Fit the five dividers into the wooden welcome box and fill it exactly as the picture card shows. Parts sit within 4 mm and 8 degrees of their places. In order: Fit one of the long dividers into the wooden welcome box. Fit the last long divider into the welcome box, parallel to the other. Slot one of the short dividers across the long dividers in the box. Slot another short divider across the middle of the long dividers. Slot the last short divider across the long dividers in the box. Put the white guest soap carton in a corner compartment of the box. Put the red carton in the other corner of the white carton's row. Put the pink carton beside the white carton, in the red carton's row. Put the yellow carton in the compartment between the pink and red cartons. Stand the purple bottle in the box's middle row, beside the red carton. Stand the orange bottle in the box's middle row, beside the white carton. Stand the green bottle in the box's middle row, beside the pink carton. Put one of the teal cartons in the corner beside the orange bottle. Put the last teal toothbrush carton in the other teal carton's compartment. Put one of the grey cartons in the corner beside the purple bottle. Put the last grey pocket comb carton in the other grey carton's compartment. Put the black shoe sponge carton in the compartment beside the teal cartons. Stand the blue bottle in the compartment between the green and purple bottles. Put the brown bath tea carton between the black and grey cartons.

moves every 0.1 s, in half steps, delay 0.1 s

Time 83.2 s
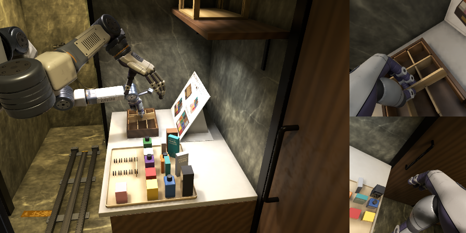C527 R477579447500600500600500495096t515488623i521606624m504606625r487607622l472604602e428546369 L451671584517598502515500401000t515462624i525448626m506448625r491460560l480461554e369621528

L502496501500500506500
L502494499502500507500i497508497r499499498l500499499
L502494499502500507500
L502494499500500506500
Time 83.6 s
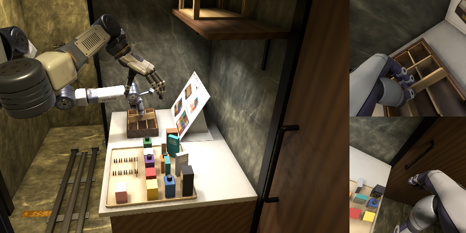C527 R477579447500600500600500494096t515488623i521606624m504606625r487607622l472604602e428546369 L452671584513599503515501401000t515462624i524448626m506448625r490460558l479460553e370621528

L502494499500500506500t502485495r500499499l500499499
L502494499500500506500
L502494501500500506500
L502494501500498506500r500499499l500499499
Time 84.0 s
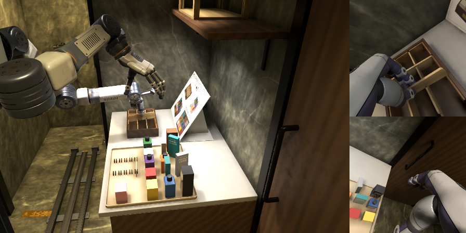C527 R477579447500600500600500494096t515488623i521606624m504606625r487607622l472604602e428546369 L452670584509600504515502401000t515462624i524448626m506448625r490459557l478459552e373620529

L502496499502498507500
L501498498
L500498500501498504500
L500496500501498504500
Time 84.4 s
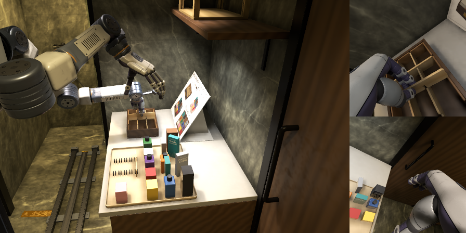C527 R477579447500600500600500494096t515488623i521606624m504606625r487607622l472604602e428546369 L452669584505600505516504401000t515462624i524448626m506448625r490458556l478458551e375619528

hold
L500498500501500502500
hold
hold
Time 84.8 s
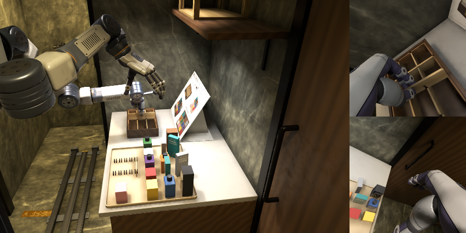C527 R477579447500600500600500495096t515488623i521606624m504606625r487607622l472604602e428546369 L452668584503600505517505402000t515462624i524448626m506448625r490458556l478458551e375619529

hold
L499502502500498500500
hold
L499500502501496498500
hold
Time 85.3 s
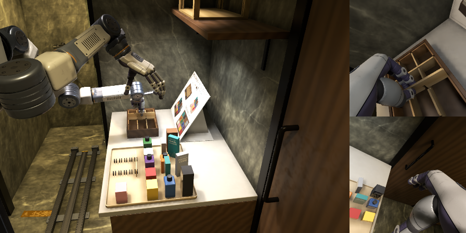C527 R477579447500600500600500494096t515488623i521606624m504606625r487607622l472604602e428546369 L452669584503600506518505402000t515462624i524448626m506448625r490458556l478458551e376619528

L499500502498498499500
L499500502498498499500
hold
L499500502500498500500
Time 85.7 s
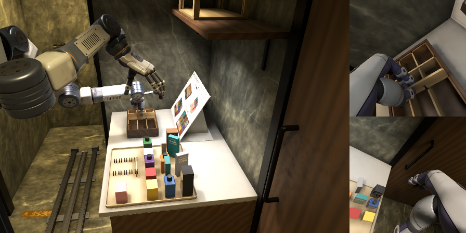C527 R477579447500600500600500494096t515488623i521606624m504606625r487607622l472604602e428546369 L452668584504600505520504402000t515462624i524448626m506448625r490458556l478458551e376619528

L499500502500498500500
hold
hold
hold
L502500499t502483494i498509496m499507496r500499500
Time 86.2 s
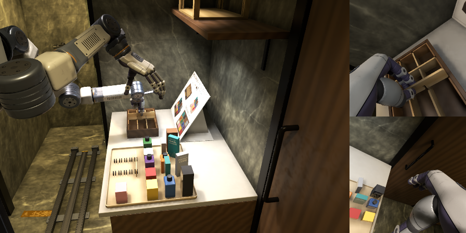C527 R477579447500600500600500494096t515488623i521606624m504606625r487607622l472604602e428546369 L452668585504600505521504402000t515462624i524448626m506448625r490458556l478458551e376619528

L502502499499500502500m499508496
L502504499499500504500
L502506499498500506500
L502508501
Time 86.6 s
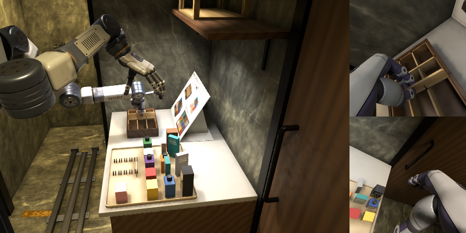C527 R477579447500600500600500494096t515488623i521606624m504606625r487607622l472604602e428546369 L452669584502600504521504402000t515462624i525449625m506448625r490457556l478458551e378618528

L502510501
L502510501
L502512499
L502514501499500502500
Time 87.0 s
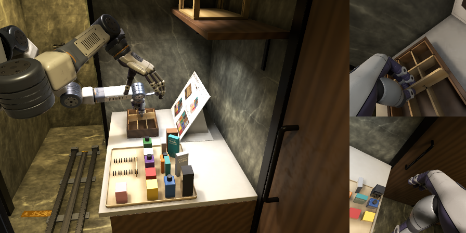C527 R476579447500600500600500495096t515488623i521606624m504606625r487607622l472604602e428546369 L452671584501600504521504402000t515462624i525449625m506448625r490457556l478458551e379618528

L502514501
L504514501
L502500501
hold
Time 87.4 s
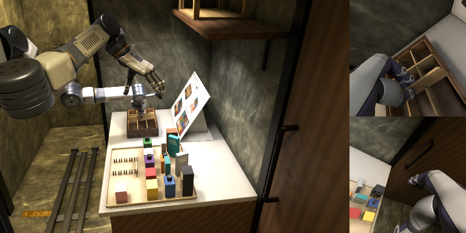C527 R476579446500600500600500494096t515488623i521606624m504606625r487607622l472604602e428546369 L452672584500600504521504402000t514462624i525449625m506448625r490457556l478458551e379618528

hold
hold
Lt504482494
hold
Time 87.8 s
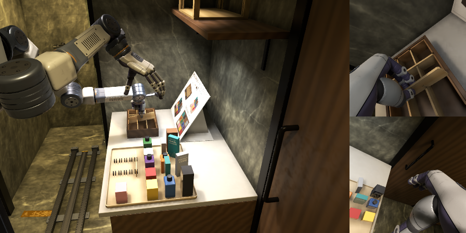C527 R476579447500600500600500494096t515488623i521606624m504606625r487607622l472604602e428546369 L452672584500600504521504402000t514462624i525449625m506448625r490457556l478458551e379618528

hold
hold
L502498499501500504500
L504496499500500506500
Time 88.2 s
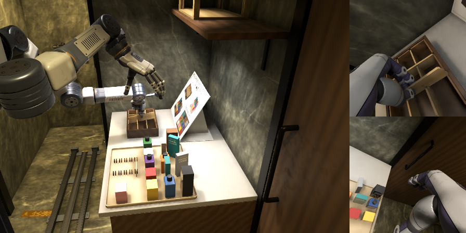C527 R476579447500600500600500495096t515488623i521606624m504606625r487607622l472604602e428546369 L452672584499600504521504402000t514462625i525449625m506448625r490457556l478458551e380618528

L504496501500498506500
L504496501500498506500
L504496501500500506500t505482493m500508495
L502496501500500506500
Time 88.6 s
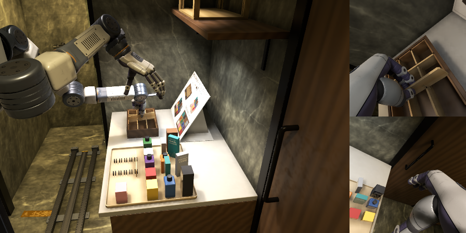C527 R476579447500600500600500494096t515488623i521606624m504606625r487607622l472604602e428546369 L452671584495600505521506402000t514462625i525449625m506448625r490457556l478458551e382616528

L502496501500500506500
L504496501500498506500
hold
L502498501501500504500
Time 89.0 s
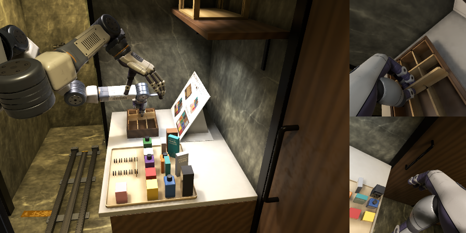C527 R476579447500600500600500494096t515488623i521606624m504606625r487607622l472604602e428546369 L452670584491599505522507403000t515462624i525449625m507447625r490457556l478458551e384615528

L502498501501500504500
L502496501500500506500
hold
L502498501501500504500
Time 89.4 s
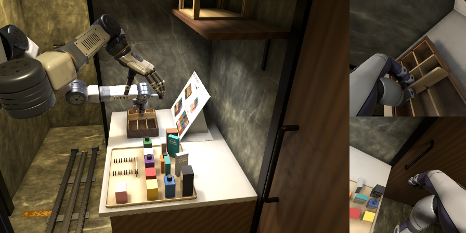C527 R477579447500600500600500494096t515488623i521606624m504606625r487607622l472604602e428546369 L453669584488599505521508403000t515462624i525449625m507447625r490457556l478458551e386614528

L500498500501498504500
L500498500501498504500
hold
hold
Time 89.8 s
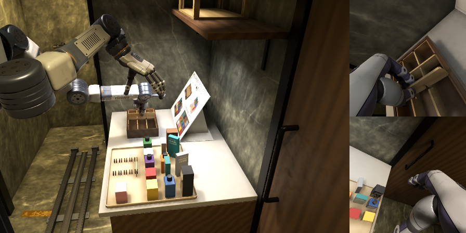C527 R477579447500600500600500494096t515488623i521606624m504606625r487607622l472604602e428546369 L453669584485599505522509403000t515462624i525449626m507447625r490457556l478458551e387614528

hold
L500502500498500501500
hold
L500504500
L500506500499500502500t505483493i496510496
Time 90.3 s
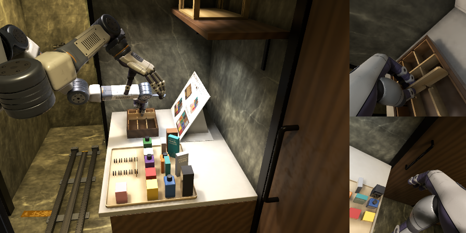C527 R477579447500600500600500495096t515488623i521606624m504606625r487607622l472604602e428546369 L453669584485599504522508403000t515462624i525449626m507447625r490457556l478458551e388613528

L500506500
L502504501
hold
hold
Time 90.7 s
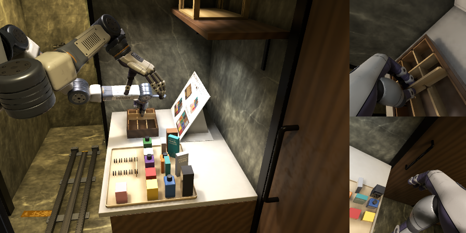C527 R477579447500600500600500494096t515488623i521606624m504606625r487607622l472604602e428546369 L453670584484599504522508403000t516462624i524448626m507448625r490457556l478458551e388613528

hold
L498502499501500498500
L498506499499500496500
L498508499499502496500
L498510499
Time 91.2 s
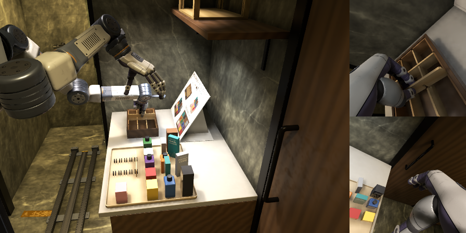C527 R477579447500600500600500495096t515488623i521606624m504606625r487607622l472604602e428546369 L452671584486599504521507403000t516462624i524448626m507448625r490457556l478458551e387614528

L500512500501500498500
L500512500
L500512500
L500512500
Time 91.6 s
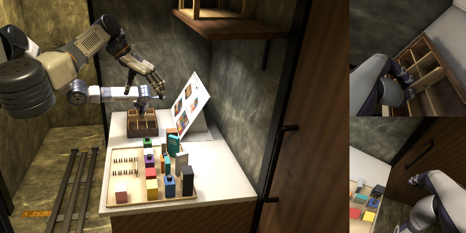C527 R477579447500600500600500494096t515488623i521606624m504606625r487607622l472604602e428546369 L452673584486599504521507403000t516462624i524449626m507448625r490457556l478458551e387614527

L500512500
L500512500
L500512500
L500510500
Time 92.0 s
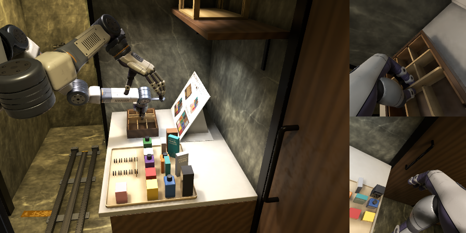C527 R477579447500600500600500494096t515488623i521606624m504606625r487607622l472604602e428546369 L452676584486599504521507403000t516462624i524448626m507448625r490457556l478458551e388614527

L500510500
L500512500
L500512500
L500512500
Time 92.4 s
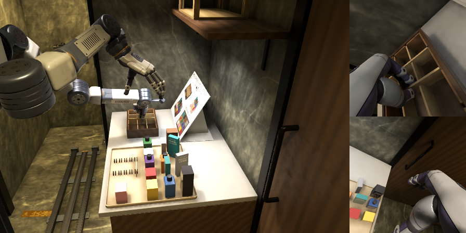C527 R477579447500600500600500494096t515488623i521606624m504606625r487607622l472604602e428546369 L452678584486599504521507403000t516462624i524449626m507448625r490457556l478458551e389614526

L500508500t503483494i498509496m499508496
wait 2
Lt503488496i498506498m499506497
Lt501496499i499502499m500502499
Lt500501500i500499500m500499500
Lt500503500i500497500m500497500
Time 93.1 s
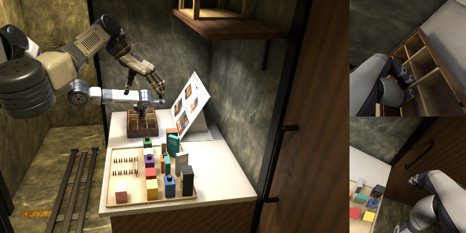C527 R477579447500600500600500494096t515488623i521606624m504606625r487607622l472604602e428546369 L452679584486599504521507403000t515463624i524448626m506447625r490457556l478458551e389614526

Lt500505500i500494500m500494500
Lt500506500i500491500m500493500r500500503l500501501
Lt500503500i500493500r500501504l501502505
Lt500500499i500497500r500504505l500502504
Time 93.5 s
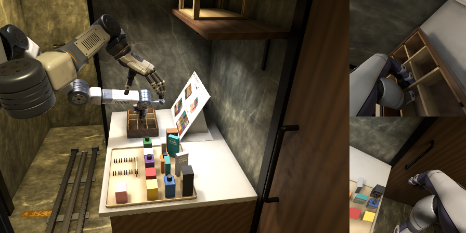C527 R477579447500600500600500494096t515488623i521606624m504606625r487607622l472604602e428546369 L452679584486599504521507403013t515468624i524441626m506440625r490457558l478459551e389614526

L500496500t500499500r500502506l501502504
L500476500t500499500r500500504l500501505
L501452496500502500500r500499503
L500432484501508498500r500500502
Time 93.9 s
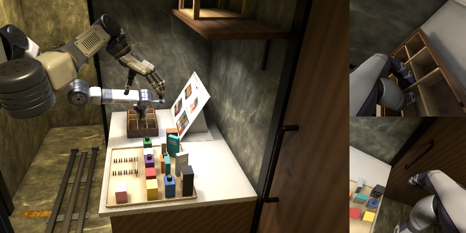C527 R477579447500600500600500494096t515488623i521606624m504606625r487607622l472604602e428546369 L453676584487599504521507403014t515468624i524439626m506439625r490459564l478461558e387614527

L499430465501516498500
L498448444501526496500r500501501
L500472428501534496500
L502490420501538496500
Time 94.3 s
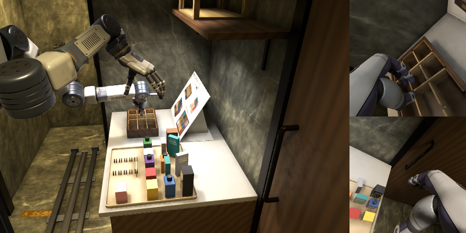C527 R477579447500600500600500495096t515488623i521606624m504606625r487607622l472604602e428546369 L453664577490599507509508401013t515467624i524439626m506439625r490460566l478461559e377619526

L503496418501540496500e443522496
L502500420502540494500
L502498422502540494500
L500498419502540494500
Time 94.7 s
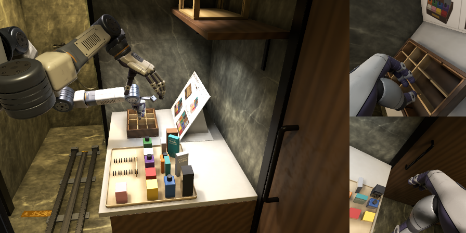C527 R477579447500600500600500495096t515488623i521606624m504606625r487607622l472604602e428546369 L453663561495599511482510402013t515467624i524439626m506439625r490460566l478461559e366624525

L500496419501538496500
L503498418501540496500
L502498422502538494500
L502498422502540494500e464500505
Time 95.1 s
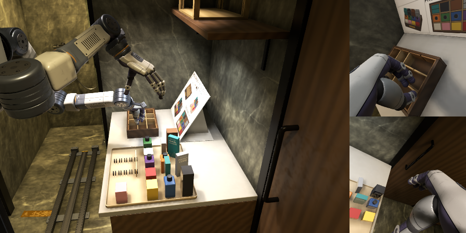C527 R477579447500600500600500494096t515488623i521606624m504606625r487607622l472604602e428546369 L454662545501599512456512411013t515467624i524439626m506439625r490460566l478461559e358625524

L502498422502538494500e469498508
L502496422502540494500
L502498422502538494500
L500496419502540494500
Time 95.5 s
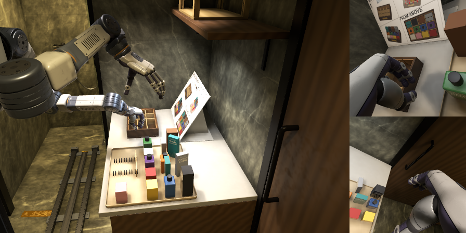C527 R477579447500600500600500495096t515488623i521606624m504606625r487607622l472604602e428546369 L454662529509599513435515426013t515467624i524439626m506439625r490460566l478461559e352625525

L500498419502540494500
L502498422501540496500
L502498422501538496500e493494513
L502496422500538494500
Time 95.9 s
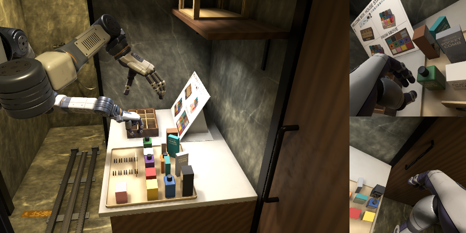C527 R477579447500600500600500494096t515488623i521606624m504606625r487607622l472604602e428546369 L455661513515598511418519447013t515467624i524439626m506439625r490460566l478461559e350625526

L502498422500540494500
L502500422502540494500
L501508426501538496500
L502528438501530496500
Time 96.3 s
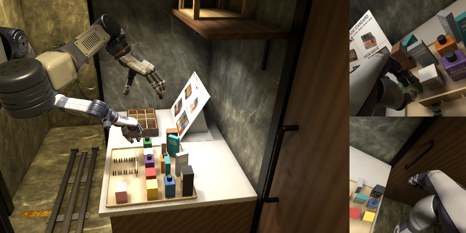C527 R477579447500600500600500494096t515488623i521606624m504606625r487607622l472604602e428546369 L456661497522597507407523471013t515467624i524439626m506439625r490460566l478461559e350624528

L501548455501522496500
L501556473501512498500
L498548491e497504495
L500528500498502499500
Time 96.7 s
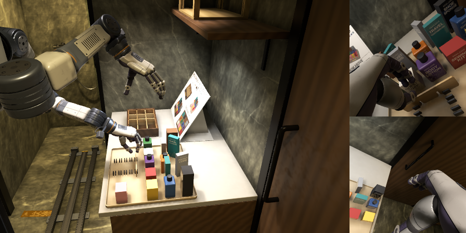C527 R477579447500600500600500494096t515488623i521606624m504606625r487607622l472604602e428546369 L456670489524597505404524483013t515467624i524439626m506439625r490460566l478461559e349625526

hold
L500502500
hold
hold
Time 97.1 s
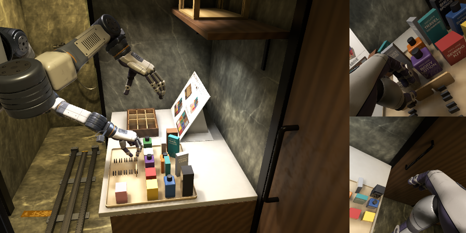C527 R477579447500600500600500495096t515488623i521606624m504606625r487607622l472604602e428546369 L456672489524597504404524484013t515467624i524439626m506439625r490460566l478461559e349625526

L504508501
L508522500
L510530501
L506528500
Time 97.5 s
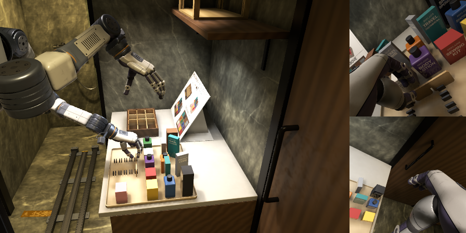C527 R477579447500600500600500494096t515488623i521606624m504606625r487607622l472604602e428546369 L457676489524597504404524484013t515467624i524439626m506439625r490460566l478461559e350626525

L502524499
L500524500
L498518499
hold
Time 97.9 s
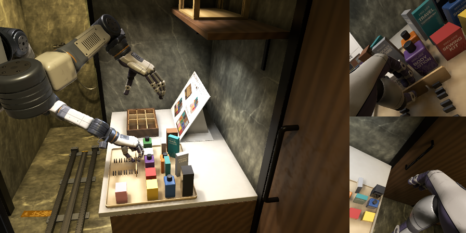C527 R477579447500600500600500494096t515488623i521606624m504606625r487607622l472604602e428546369 L457680489524597504404524484013t515467624i524439626m506439625r490460566l478461559e350626523

hold
Lt500499500i500502500m500501500
Lt500495500i500506500m500505500
hold
Lt500496500i499506500m500505500
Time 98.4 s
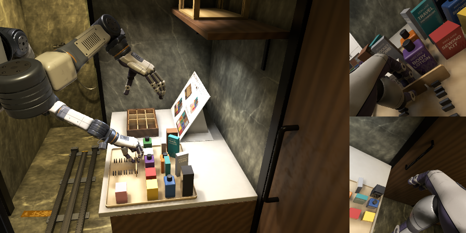C527 R477579447500600500600500494096t515488623i521606624m504606625r487607622l472604602e428546369 L457680489524597504404524484006t515464624i524444626m506443625r490460566l478461559e350626523

Lt500496500i499506500m500505500
Lt500496500m500505500
Lt500499500i500503499m500501500
Lt500495498i499504498m500501499r500500499l501500499
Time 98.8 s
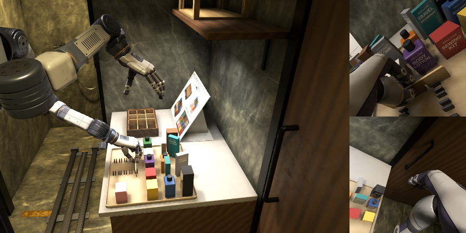C527 R477579447500600500600500494096t515488623i521606624m504606625r487607622l472604602e428546369 L457680489524597504404524484001t515463625i524447626m506446626r490460566l478461559e350626523

Lt501493497r500500497l501499497
Lt501491498i499505499m500503499
Lt501492498r500500497
L498484499i499506498r500500497l500500498
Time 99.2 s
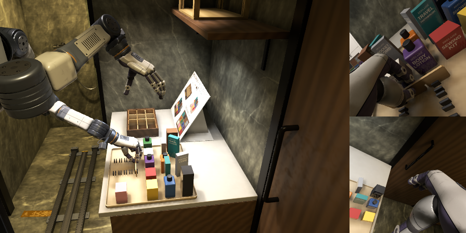C527 R477579447500600500600500494096t515488623i521606624m504606625r487607622l472604602e428546369 L457680489524597504404524484000t515462625i524447627m507446626r490460563l479460556e350626523

L498464499
L500442500
L500430500r500499499l500499498
L500422506500496500500e511488521
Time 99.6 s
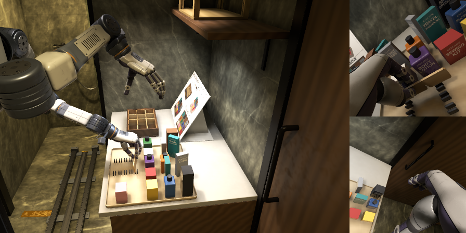C527 R477579447500600500600500495096t515488623i521606624m504606625r487607622l472604602e428546369 L457670489524597504404524484000t515462625i524448626m507446626r491460560l479460555e350625526

L500418516500490500500e511488520
L500430533499482502500t501493498m499503498r499499499
L499448549497472503500
L498470562497464503500
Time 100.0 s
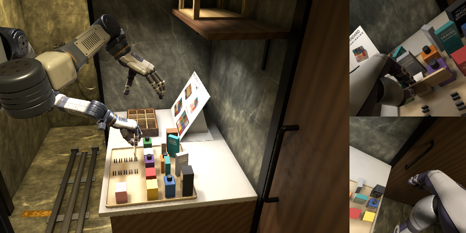C527 R477579447500600500600500494096t515488623i521606624m504606625r487607622l472604602e428546369 L457657495523597506407523473000t515462625i524448626m506446625r490459559l479459553e351624528

L499482568497460503500
L499490568497460503500
L499492568497460503500
L498492570498462501500e508504492
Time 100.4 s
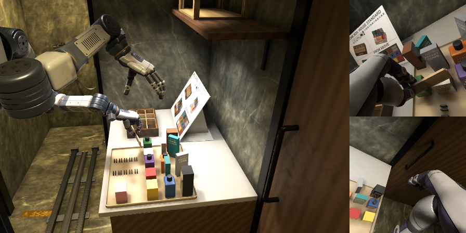C527 R477579447500600500600500495096t515488623i521606624m504606625r487607622l472604602e428546369 L456654509519598509417520448000t515462625i524448626m506446625r490459559l478459553e351625525

L498492570498460501500e512502495
L498492570497460503500
L500492570497460503500
L500492570497460503500
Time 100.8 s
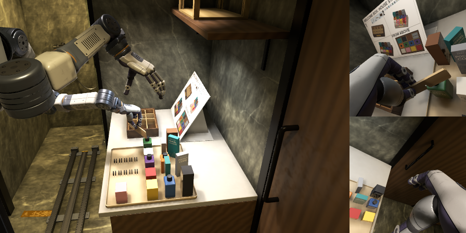C527 R477579447500600500600500494096t515488623i521606624m504606625r487607622l472604602e428546369 L456652523514598511434518427000t515462625i524448626m506446625r490459559l478459553e354626524

L499492568497462503500
L499494568495462503500
L498492570497460503500
L498492570497460503500e535496499
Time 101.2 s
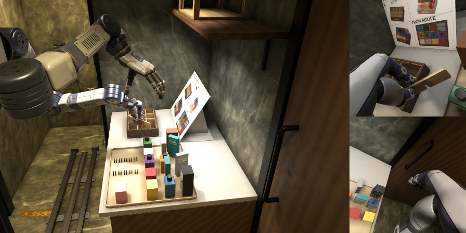C527 R477579447500600500600500494096t515488623i521606624m504606625r487607622l472604602e428546369 L455651537509599511456514411000t515462625i524448626m506446625r490459559l478459553e359626522

L498490570497460503500e536494503
L500490570498460501500
L500492572497460503500
L498492570497462503500
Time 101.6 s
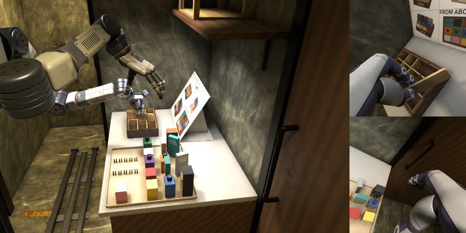C527 R477579447500600500600500494096t515488623i521606624m504606625r487607622l472604602e428546369 L455649551505599510482511402000t515462625i524448626m506446625r490459559l478459553e367625522

L498492570497460503500
L499502568497462503500
L499518566497464503500
L498542553499470502500
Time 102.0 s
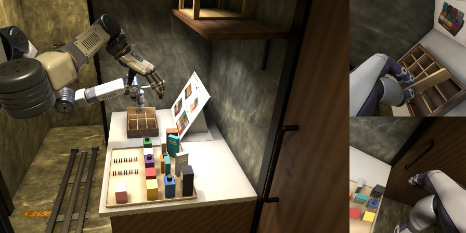C527 R477579447500600500600500494096t515488623i521606624m504606625r487607622l472604602e428546369 L454650564500600508508508401000t515462625i524448626m506446625r490459559l478459553e376622522

L500564533500482500500
L500572515500492500500e502502494
L499564504e497502495
L500542500
